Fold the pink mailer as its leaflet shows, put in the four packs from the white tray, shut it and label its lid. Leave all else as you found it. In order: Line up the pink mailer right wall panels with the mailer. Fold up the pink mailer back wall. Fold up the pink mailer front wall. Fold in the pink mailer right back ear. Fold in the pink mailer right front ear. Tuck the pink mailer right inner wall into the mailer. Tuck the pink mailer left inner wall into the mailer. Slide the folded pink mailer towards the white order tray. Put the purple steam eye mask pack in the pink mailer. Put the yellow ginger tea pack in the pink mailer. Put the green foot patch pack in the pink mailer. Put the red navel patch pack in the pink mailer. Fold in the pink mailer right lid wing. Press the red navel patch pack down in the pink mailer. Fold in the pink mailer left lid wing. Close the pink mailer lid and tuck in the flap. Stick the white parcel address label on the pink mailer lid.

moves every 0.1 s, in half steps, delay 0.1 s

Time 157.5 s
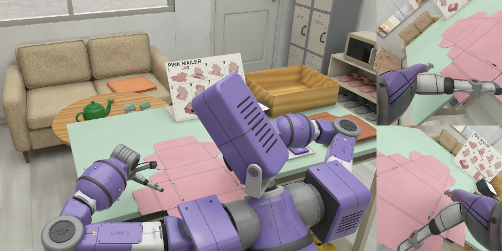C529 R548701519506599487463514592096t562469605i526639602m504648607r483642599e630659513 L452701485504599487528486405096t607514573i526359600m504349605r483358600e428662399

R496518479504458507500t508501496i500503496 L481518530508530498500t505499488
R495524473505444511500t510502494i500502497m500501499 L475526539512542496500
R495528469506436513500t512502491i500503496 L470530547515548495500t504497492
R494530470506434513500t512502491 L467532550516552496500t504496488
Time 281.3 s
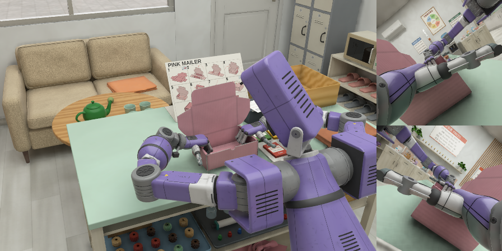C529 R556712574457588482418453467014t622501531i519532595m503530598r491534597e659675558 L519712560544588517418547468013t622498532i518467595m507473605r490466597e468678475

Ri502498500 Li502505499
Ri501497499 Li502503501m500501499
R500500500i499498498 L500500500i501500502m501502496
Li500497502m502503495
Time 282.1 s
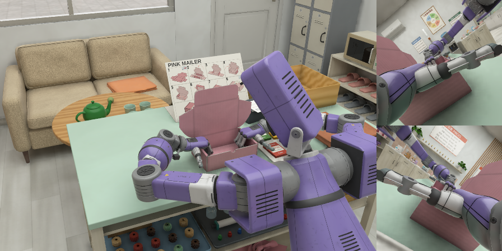C529 R555715574457588483418453467013t622501531i519531594m503529597r491534597e658677558 L520714561544588517418547467012t622498532i520467596m509475601r490466597e468679475

Ri501502502 L499502498i500503499
R501502502i502500502 L499506498
L499506498
Ri500498500 L499504498
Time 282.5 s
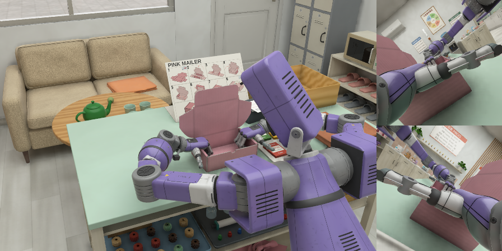C529 R555715575457588483418453467015t622501531i519533596m503529597r491534597e658677558 L520715561544588517418547468011t622498532i520468595m509475600r490466597e468679475

hold
hold
R489494496500498500500 L510494502500496500500
R479484493500496500500 L520482504500494500500
R479456493 L520452504
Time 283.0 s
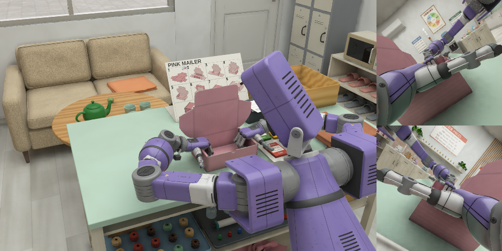C529 R553714574457588482418453466013t622501531i519531595m503528596r491534597e657677559 L521714561543588518419547466010t622498532i520469595m509476599r490466597e468679475

R486428494500498500500 L512426501
R496414496 L504412500e496458500
R502412499 L496412497499496503500
R523428506 L475428481495490507500
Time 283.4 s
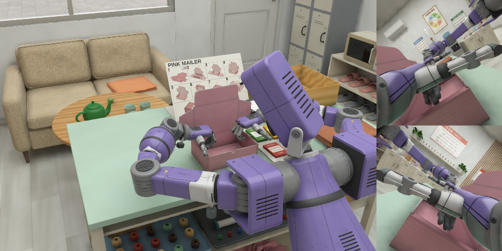C529 R551699573457589482419453465013t622501531i519531595m503528595r491534597e655671560 L523699561543588519419547465010t622498532i520469595m509477599r490466597e467673475

R547444514 L450446463493482513500
R567456518 L431456452490476516500
R570466519e544486480 L425464448488476517500
R557476516e531488487 L423466449487476518500
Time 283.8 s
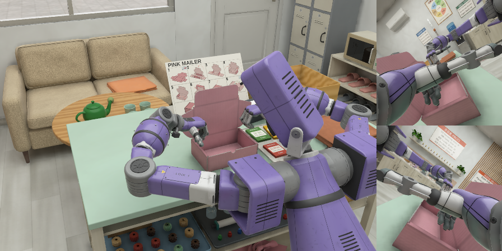C529 R561688576457588482419453465013t622501531i519531595m503528595r491534597e661667558 L512688553532593519421537451010t622498532i520469595m509477599r490466597e464665466

R539486512e520492490 L426468450487476518500e492474439
R518494504 L444476461491480513500
L463484476496488509500
L481496489496494506500
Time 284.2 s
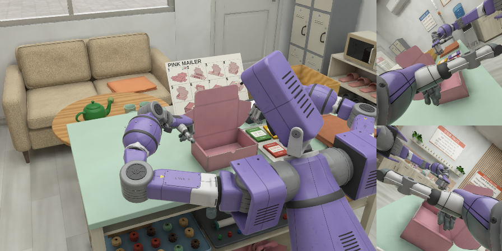C529 R568685578457588482419453465013t622501531i519531595m503528595r491534597e666665556 L498682544519597516426525437010t622498532i520469595m509477599r490466597e463660453

L494498496
hold
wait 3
R501498497 L500498500
R500496496 L502498499
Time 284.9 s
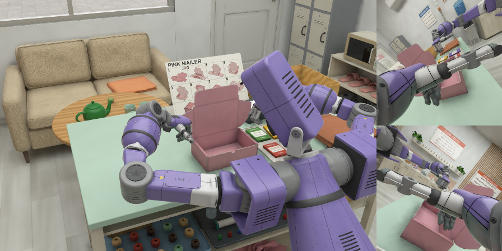C529 R568685578457588482419453465013t622501531i519531595m503528595r491534597e666665556 L496682543517597515427522436010t622498532i520469595m509477599r490466597e463660452

hold
hold
Li500499503m500500499r500499503
Li500497505m496492510r499492509
Li501492509
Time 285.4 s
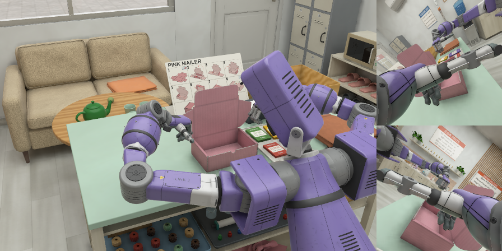C529 R568685577457588482419453465013t622501531i519531595m503528595r491534597e666665556 L497681543517597515427522436010t622498532i520469595m509477599r490466597e463660452

Li501492508m497491510r499491508
Li500491508m499490509r500490508
Li500490507m500489509r500490507
Li500490507m500489508r500489507
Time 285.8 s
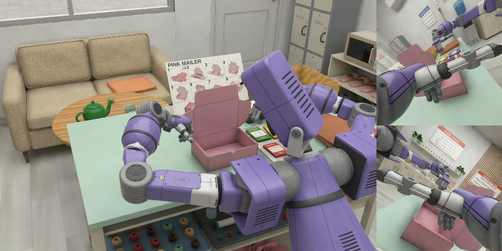C529 R568685577457588482419453465013t622501531i519531595m503528595r491534597e666665556 L497681543517597515427522436020t622498532i521460605m505466611r489455609e463660452

Li500489507m500488508r499488506
Li500489506m500488507r499488505
Li500488506m500487507r499487505
Li501488505m500487506r499487504
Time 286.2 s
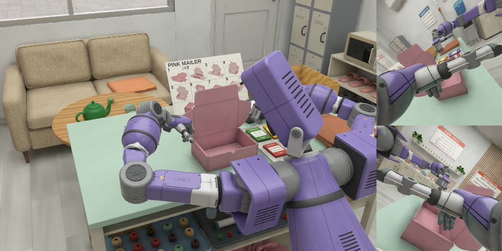C529 R568685577457588482419453465013t622501531i519531595m503528595r491534597e666665556 L497681543517597515427522436034t622498532i520446614m505450623r489440617e463660452

Li501488504m500486505r499487503
Li501487503m500486504r499486502
R504500500t497496518i502517518m502513514r498515514 Li501487503m500485504r499486501
R521504503502500495500t481489550i503560530m502550529r496560524 Li501487502m499485503r499486501
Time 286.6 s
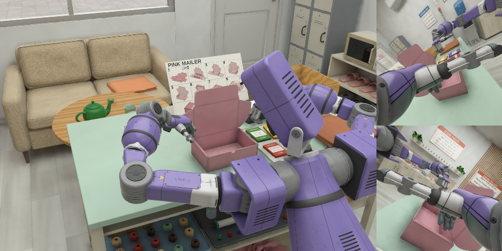C529 R568685577457588482419453465013t622501531i519531595m503528595r491534597e666665556 L497681543517597515427522436051t622498532i521431620m505433630r487423622e463660452

R544510507505500488500t455488571i502559525m500557527r497557521 Li501487501m499485501r499486500
R573516512508502480500t427496568i500536509m499544512 Li500486500m500485500r499486499
R598522518511502472500t415510545i499513500m499523503e541484475 Li500486500m500485500r499486498
R613524519512504467500t439512520m500511500e548482467 Li501486499m500485499r499486497
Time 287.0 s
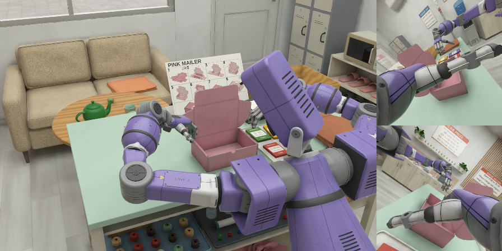C529 R577687579464592485415461464083t578487605i522589626m504583625r487591622e670664553 L497681543517597515427522436069t622498532i522413622m504414632r486405622e463660452

R613524519512504467500t467509505e544484467 Li501486498m500485498r499486496
R615524518512504467500t493503500 Li501486497m500485497r499486495
R610524519511502468500t496501500 Li501486496m500485496r499486494
R588520514509502473500 Li501487495m500485495r499487493
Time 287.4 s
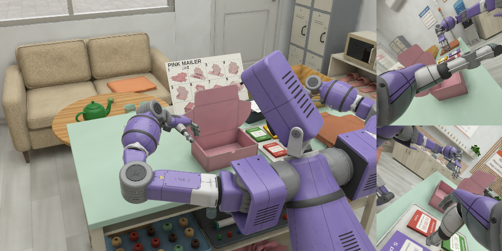C529 R602692583485599495408484464079t517500625i521593626m504594625r487593622e680661546 L497681543517597515427523436088t622498532i523395620m505394631r485387618e463660452

R559514511506502481500 Li501487494m500485494r499487493
R530506505504500489500 Li501487493m500486493r499488492
Li501488493m500486493r500490493
Li501488492m500486492r500492494
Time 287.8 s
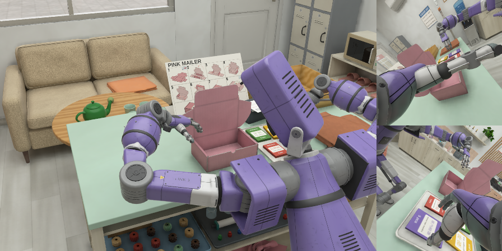C529 R616696586499600500406499465078t515500625i521593626m504594625r487593622e684661543 L497681543517597515427522436096t622498532i525378613m504375624r483369609e463660452

Li501489492m500487491
R498504501 Li501492493m500488490r500496497
R497520499 Li501494495m500489491r499497498
R496540497500498500500 Li500496496m500491492r499497498
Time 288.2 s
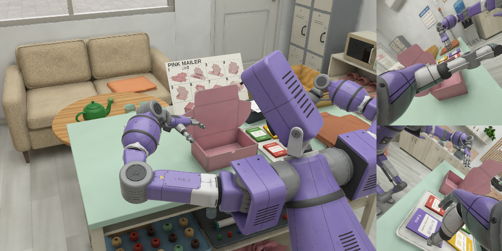C529 R616696586500600500406500465078t515500625i521593626m504594625r487594622e683661543 L497681543517597515427522436096t622498532i526364604m504358613r483361603e463660452

R496556496 Lr500497498
R494564496500498500500 Li500498499
R497556499e502508499 Li500499499m500500499
R500542500
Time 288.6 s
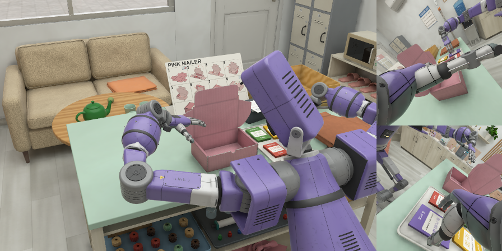C529 R615706585500600500407500464078t515500625i521593626m504594625r487594622e684664543 L497681543517597515427522436096t622498532i526359600m504349605r483357600e463660452

R500526500 Li500499499
R499518498 Li501496495
R500510500
Rm500500501
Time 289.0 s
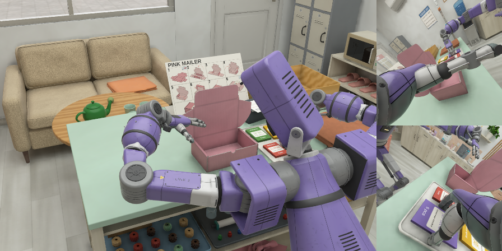C529 R615713585500600500407500463078t515501625i521593626m504594625r487594622e684665543 L497681543517597515427522436096t622498532i526358600m504349604r483357600e463660452

Rt500504500i500498500m500498501 Li500497496
Rt500508500i500496500m500497500
Rt500510500i500495500m500496500r500495500
Rt500514500i500493500m500494500r500493500
Rt501514500i500492500m500494500r500493500
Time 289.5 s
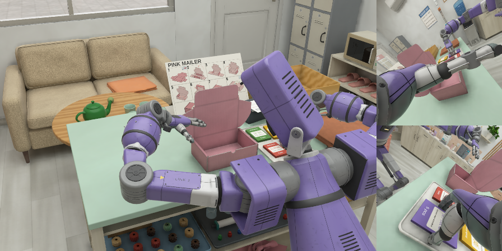C529 R615713585500600500407500463072t515504625i521590626m504592625r487592622e684665543 L497681543517597515427522436096t622498532i526358599m504349604r483357600e463660452

Rt501514500i500492500m500494500r500494500
Rt501514499i500492500m500494500r501498500
Ri500492500
Rt500514499i500492500
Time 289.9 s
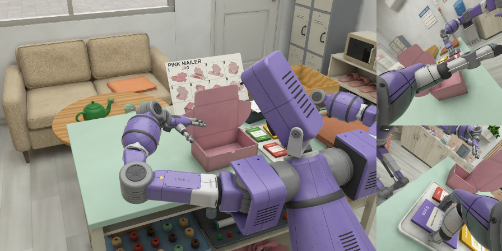C529 R615713585500600500407500463065t515507625i521587625m504587625r488587622e684665543 L497681543517597515427522436096t622498532i526358599m504349604r483357600e463660452

Rt500515499i500491500m500494500
R502502499
R502476499
R500448500
R488426499500506500500
R473424496500514500500
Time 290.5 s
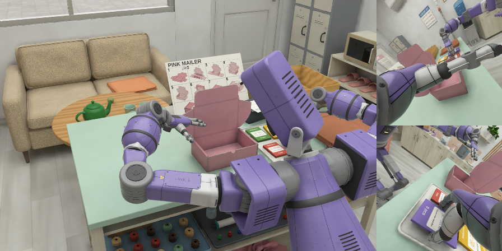C529 R615708585500600500407500463065t515507624i521587625m504587625r488587622e684664543 L497681543517597515427522436096t622498532i526358599m504349604r483357600e463660452

R440438492500530500500
R410452489500544500500e482474513 Le498500501
R393460487500554500500e471468519
R389462484500558500500e463468525
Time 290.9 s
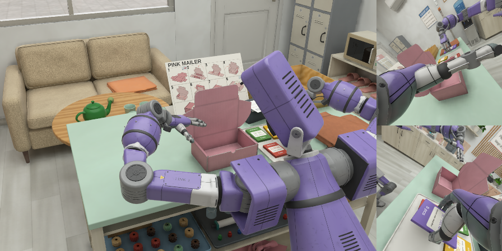C529 R603694584500600500401500483065t515507624i521587625m504587625r488587622e681660545 L497681543517597515427522436096t622498532i526358599m504349604r483357600e463660452

R384466482501560502500e455462527
R385472482501560502500
R385480475501564502500
R386490470501566502500
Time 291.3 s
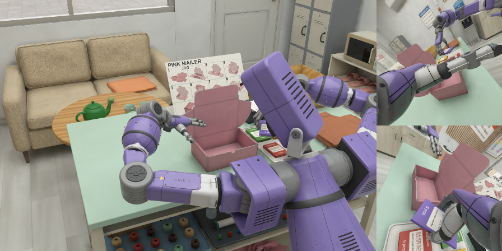C529 R580687580501600500403501526065t515507624i521587625m504587625r488587622e672652551 L497682543517597515427522436096t622498532i526358599m504349604r483357600e463661452

R385500464501568502500
R387506463501568502500e374442525
R385508462501568502500e356442516
R391514465503566501500e346466510
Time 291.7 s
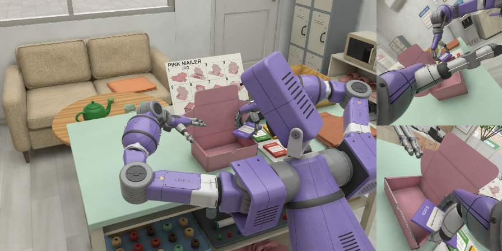C529 R557687573500600499426501567065t515507624i521587625m504587625r488587622e650641557 L497681543517597515427522436096t622498532i526358599m504349604r483357600e463660452

R413534474503552501500e370504509
R438556484501536502500e408526508
R466578495500518500500
R482590500500506500500
